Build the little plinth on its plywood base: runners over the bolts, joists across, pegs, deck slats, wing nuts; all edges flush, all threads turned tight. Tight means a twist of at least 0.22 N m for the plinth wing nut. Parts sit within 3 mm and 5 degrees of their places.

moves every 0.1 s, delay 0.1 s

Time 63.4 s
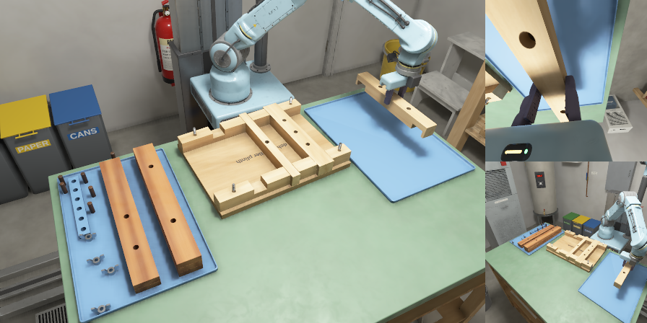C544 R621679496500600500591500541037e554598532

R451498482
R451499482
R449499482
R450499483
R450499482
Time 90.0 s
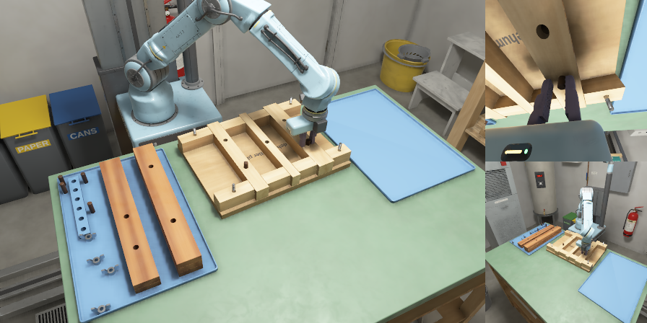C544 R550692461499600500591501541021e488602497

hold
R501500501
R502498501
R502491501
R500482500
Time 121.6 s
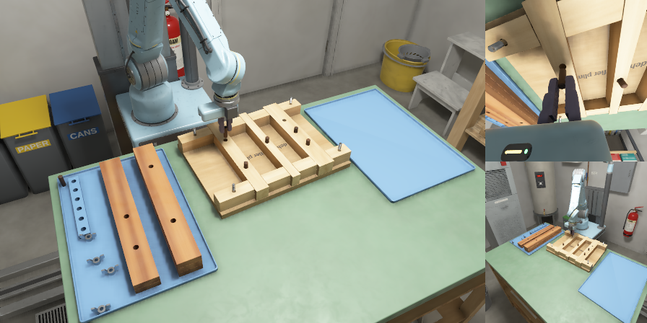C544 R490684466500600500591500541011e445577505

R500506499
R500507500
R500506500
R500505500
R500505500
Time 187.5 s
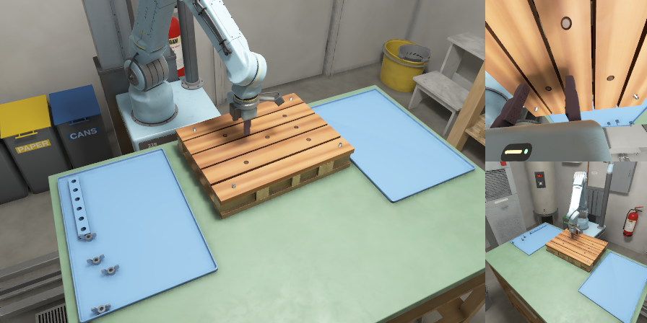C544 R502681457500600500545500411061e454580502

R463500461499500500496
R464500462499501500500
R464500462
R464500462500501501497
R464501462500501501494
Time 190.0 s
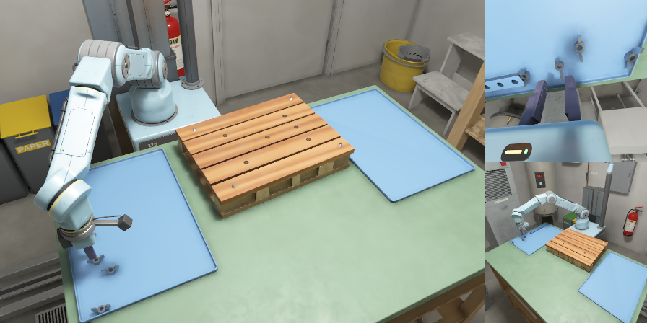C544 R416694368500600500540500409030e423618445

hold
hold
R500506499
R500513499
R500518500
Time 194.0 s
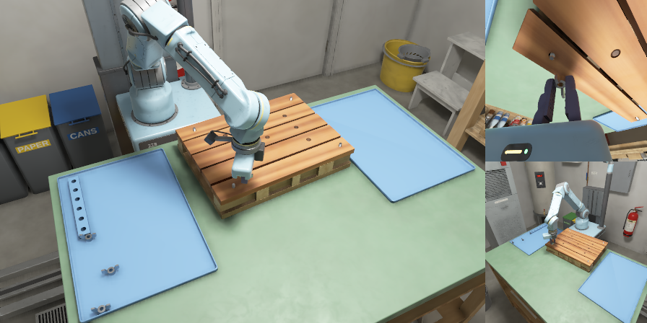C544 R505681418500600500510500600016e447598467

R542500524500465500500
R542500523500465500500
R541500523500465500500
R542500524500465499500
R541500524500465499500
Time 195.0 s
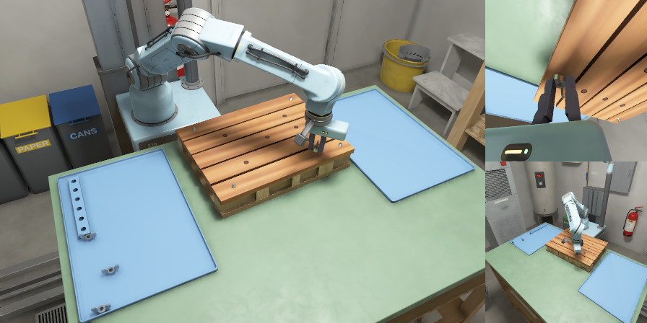C544 R551681444500600500405500532016e474611468

R539500522500467500500
R533501519500472499500
R522505512500481499500e518516504
R512508506500490500500
R505507502500496500500
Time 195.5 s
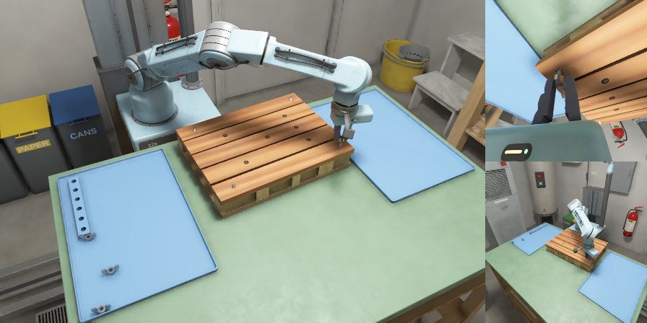C544 R568682453500600500402500483016e489621473

hold
hold
hold
R500501500501500500500
R500502500
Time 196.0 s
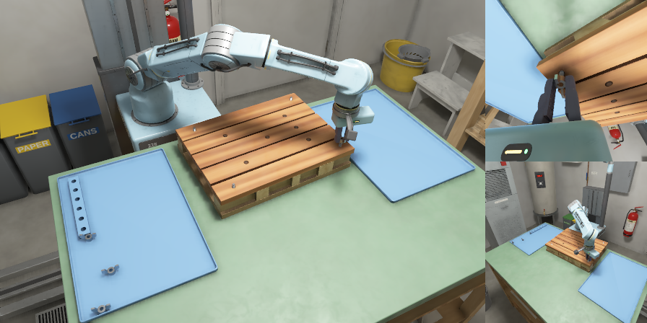C544 R569684454500600500402500481016e490623473

R500504499
R500503500
R500503500
R500503500
R500504500
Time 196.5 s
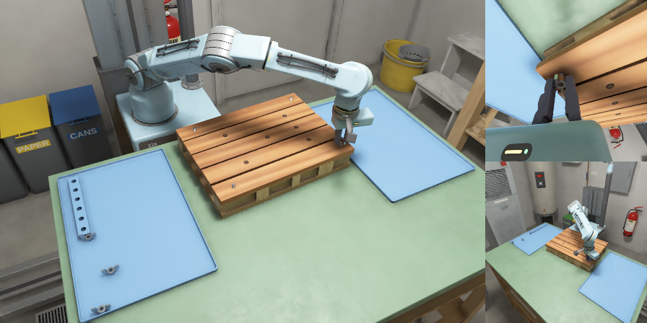C544 R569685454500600501402500481016e490624472

R500503500500501500500
R500501500500507500500
R500501501500516500500
R500501501500526500500
R500501502500533500500
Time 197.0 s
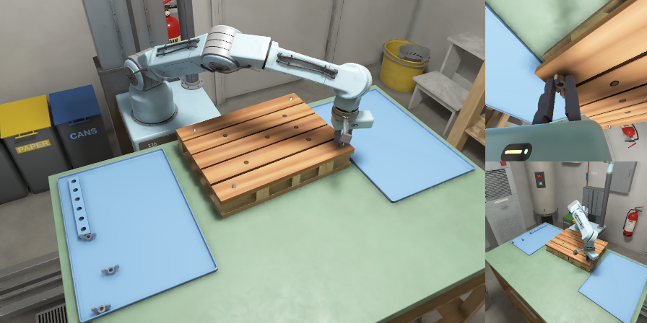C544 R569686454500600501400500498016e490624473

R500501502500535500500
R501501502500537501500
R501501502500537501500e502500503
R501501502500537500500
R502501502500537500500
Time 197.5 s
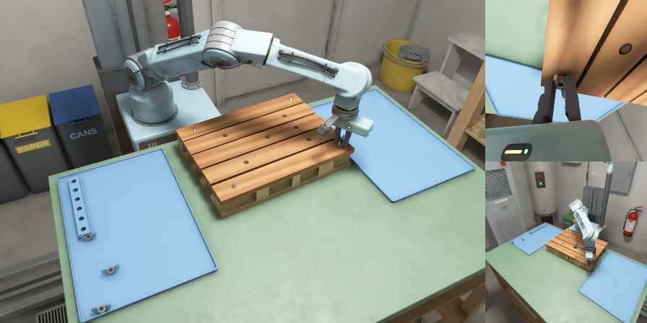C544 R569686455500600501421500561016e491622475

R502501502500536501500
R502501501500537501500
R503501501500537500500
R503500501500537500500
R503500500500535500500
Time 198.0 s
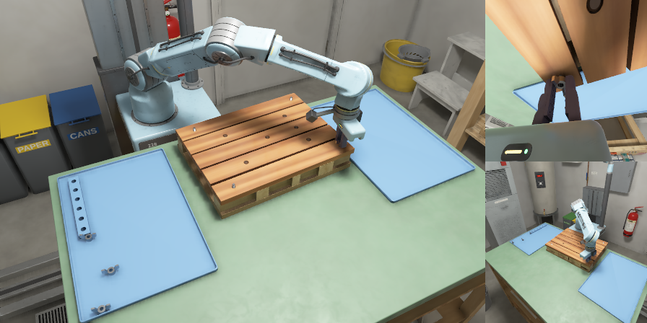C544 R570686456501600501479500598016e493621478

R502500500500528500500
R502499500501521500500
R501499500501511500500
R501499500500503500500
hold
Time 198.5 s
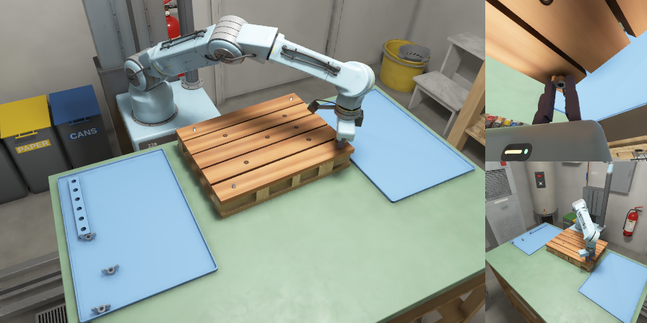C544 R571686456501600501518499598016e494621480

hold
R500500500500500500528
hold
hold
hold
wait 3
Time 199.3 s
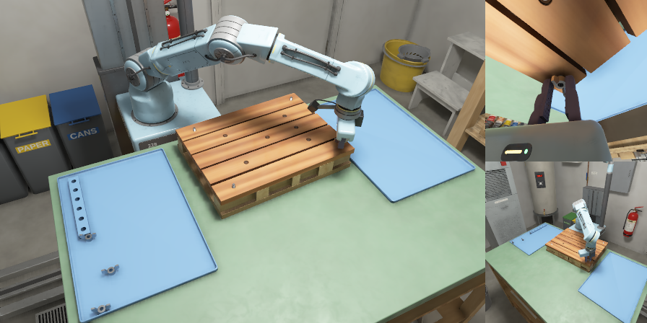C544 R571686456500600501519499598026e494621480

hold
hold
hold
R502497501
R504493502
R509492497
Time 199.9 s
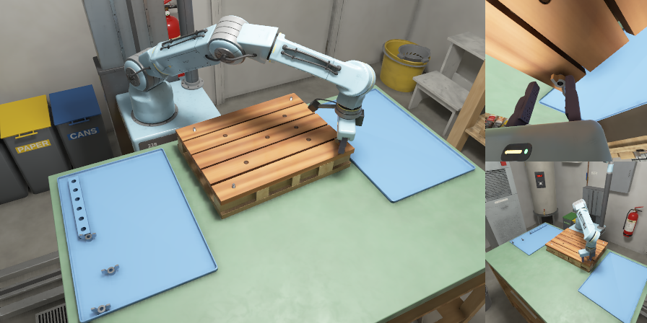C544 R572685456500600501519499598044e494621480

R516496487
R511499480
R495501478
R481500482
R473500494e472472486
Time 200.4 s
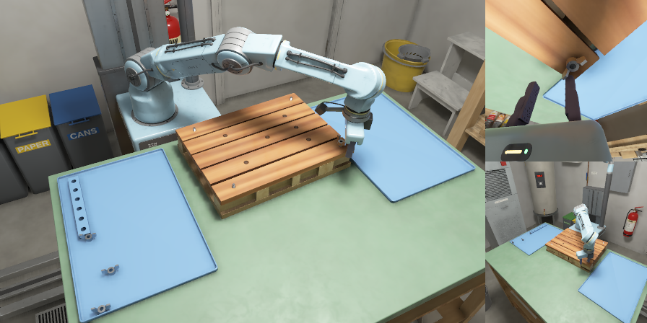C544 R574684449500600501519499598044e499629480

R475499510
R483499521
R499500525
R515500522
R525500511
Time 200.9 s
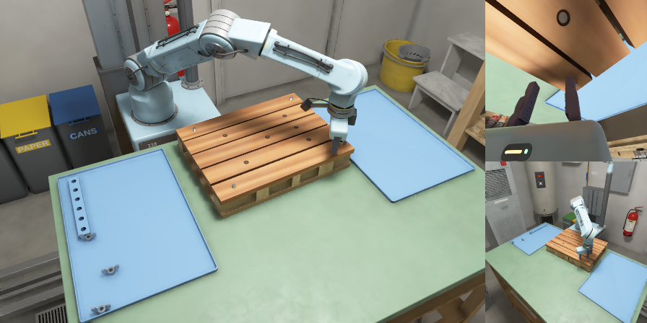C544 R566684455501600501519499598044e489616478

R529500496
R521501484
R507502476
R491501477
R478500484
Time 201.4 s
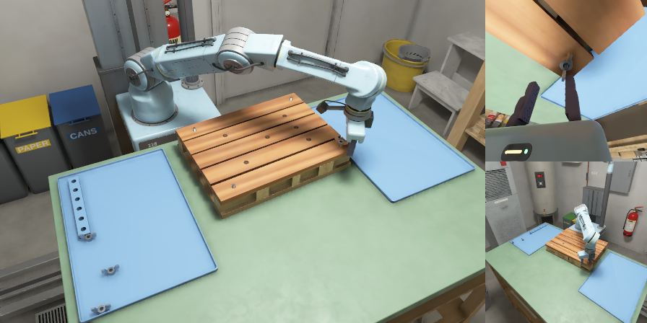C544 R575684450500600501519499598044e500629480

R472499498
R475499513
R487500522
R503500525
R517500519
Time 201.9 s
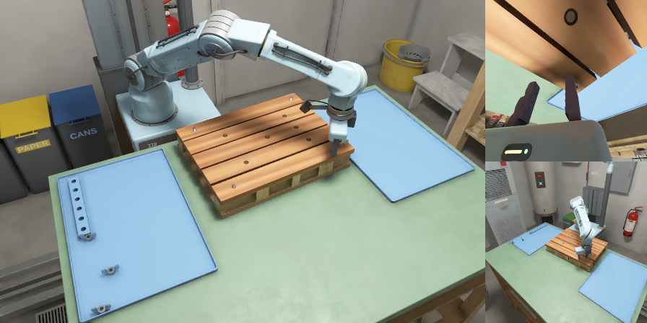C544 R565684454501600501519499598044e489617478

R527500508
R527501494
R519501481
R503501476
R487501478
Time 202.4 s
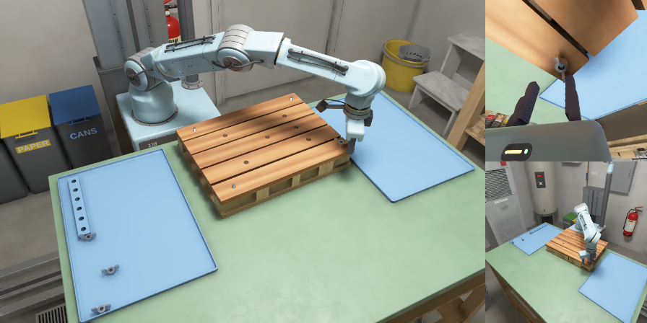C544 R576684452500600501518499598044e499627481

R477500487
R472500501e471470489
R478500515
R490499524
R507500525
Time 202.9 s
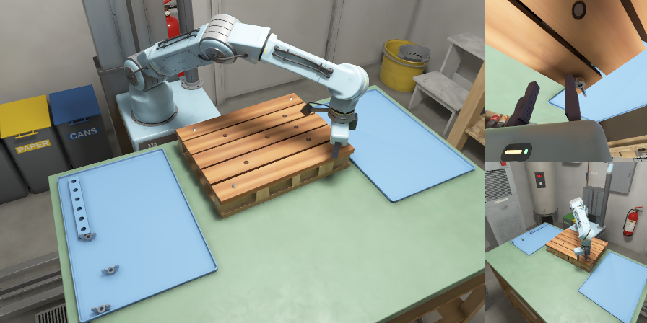C544 R565684451501600501519499598044e490619476

R520500519
R527500505
R526501490
R515501479
R500501475
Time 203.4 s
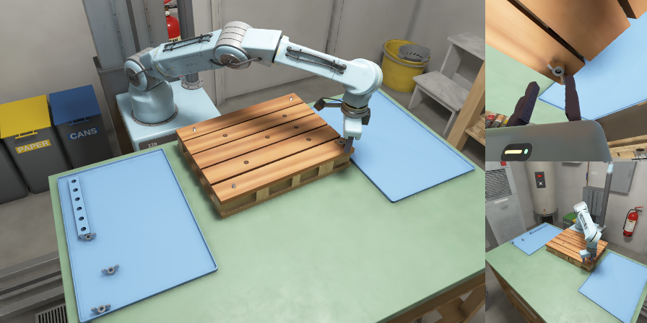C544 R576685454500600501519499598044e498625481

R485500479
R474500490
R473500505
R480500518
R494500525
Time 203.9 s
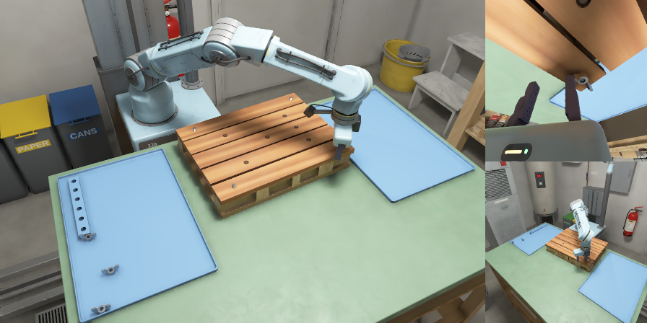C544 R566685450501600501519499598044e492621477

R510500524
R522500515
R528500502
R524500488500499500500
R512501478
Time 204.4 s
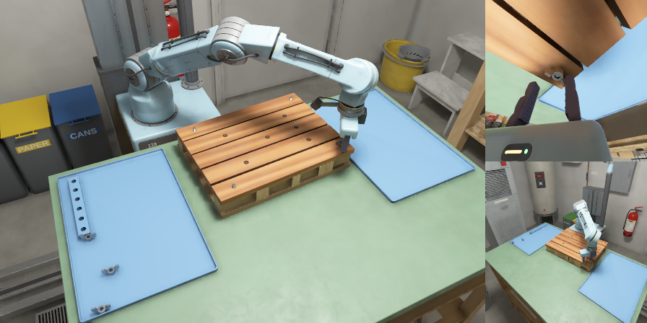C544 R573685457500600501519499598044e496622481

R496501476
R482501480
R475500492e475477486
R476500508
R483500514
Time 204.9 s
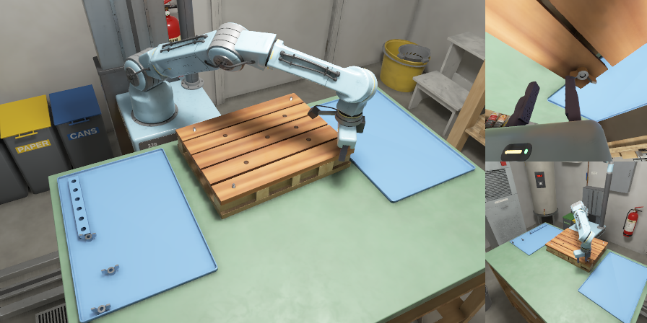C544 R570685448500600501518499598044e494624477

R492499509
R499496502
R501491500
R507489505
R517495516
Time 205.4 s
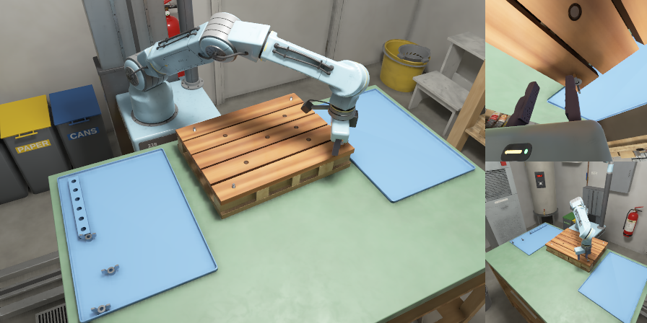C544 R566682452500600501518499598044e489618477

R518500519
R509501510
hold
R500500500
hold
R500500500500498500490
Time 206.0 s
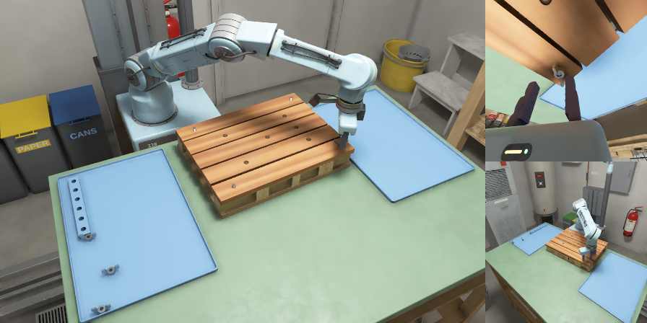C544 R571682457500600501518499598044e494620481

R499501500500495500500
R499505499499493501486
R499510499499494501500
R500513499500496500500
R499512498
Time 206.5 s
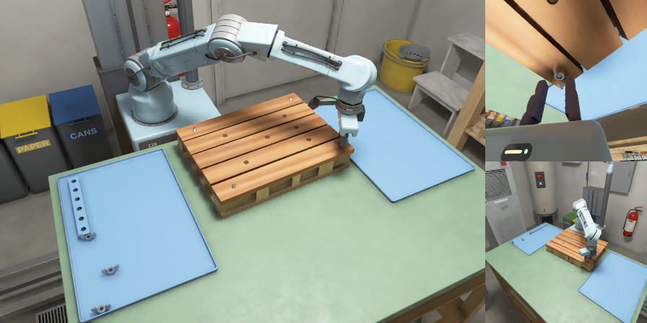C544 R571684457499600500510500600029e494621480

R499508498500500500471
R500504499
hold
hold
hold
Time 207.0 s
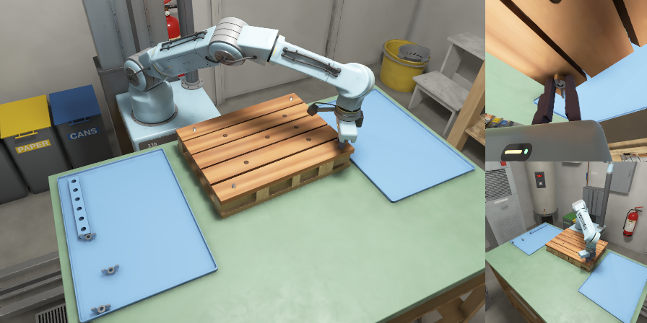C544 R571688456499600500508500600016e494622479

hold
R501500500500505500500
R502500500500516500500
R502500499500529500500
R503500499500541500500
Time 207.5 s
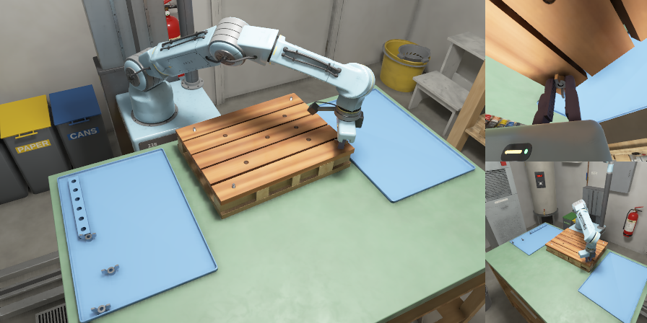C544 R571688456499600500515500599016e495622480

R503500498500548500500
R503500498499550500500e504502504
R503500497499551500500
R502500497500551500500
R501500497500543500500
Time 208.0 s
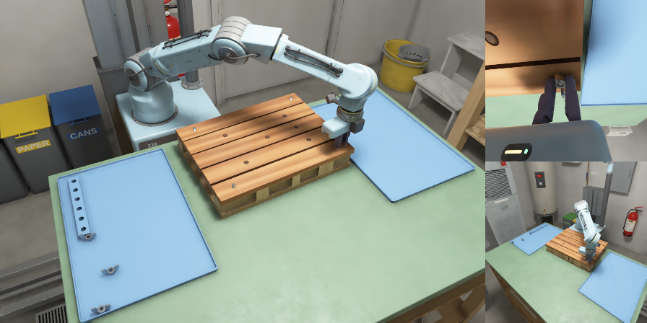C544 R572688455499600500588501548016e497623483

R501500498500531500500
R501500498500526500500
R500500498500529500500
R500500498500534500500
R500500498500536500500
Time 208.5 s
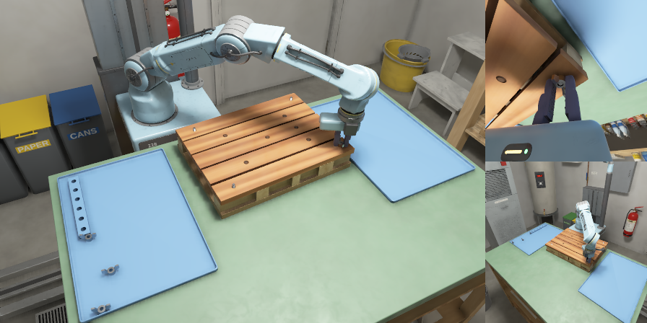C544 R573688454499600500599501485016e499623485

R499500498500537500500
R499500498499537500500
R499500498500537500500
R498500498500537500500
R498500498500532500500
